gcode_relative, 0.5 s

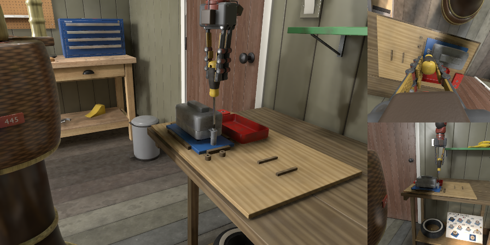R 515 448 251, -1 0 -100, -100 8 1, 31. Base. Camera 956 -169 377, -63 69 -34, 74 67 0

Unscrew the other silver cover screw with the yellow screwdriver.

G91 G1 X-1.1 Y0.0 Z-4.0 A-0.2 B0.1 C-0.3 S21.4
